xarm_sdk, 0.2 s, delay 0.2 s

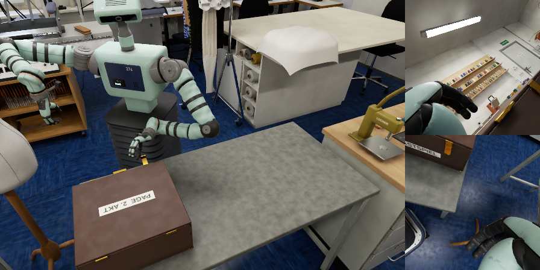R 329 -208 324, -61 -7 -79, 78 9 -62, 34, tips 12 16 104, 18 63 105, 3 63 105. L 338 142 179, 80 1 -60, -60 -2 -80, 50, tips 13 -8 104, 18 -70 105, 3 -71 105. Base. Camera 1057 682 935, -76 -24 -61, -29 96 -2
right.set_servo_cartesian([329.2, -207.6, 323.6, -141.8, -0.1, 96.5])
right.set_gripper_position(359)
right.move_thumb(12.4, 16.2, 104.2)
right.move_index(17.7, 62.7, 105.3)
right.move_middle(2.9, 63.0, 105.0)
left.set_servo_cartesian([337.6, 142.3, 178.9, -127.0, -0.8, -88.9])
left.set_gripper_position(532)
left.move_thumb(12.6, -7.7, 104.3)
left.move_index(17.7, -70.2, 105.2)
left.move_middle(3.0, -71.2, 105.2)
base.move(0.0, 0.0, 0.0)

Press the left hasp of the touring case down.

right.set_servo_cartesian([329.4, -207.0, 323.5, -141.8, 0.0, 96.5])
right.set_gripper_position(361)
right.move_thumb(12.5, 16.0, 104.2)
left.set_servo_cartesian([319.8, 185.8, 173.9, -127.7, -0.6, -91.4])
left.set_gripper_position(533)
left.move_thumb(12.7, -7.7, 104.4)
left.move_index(17.8, -70.7, 105.3)
left.move_middle(3.0, -71.0, 105.2)
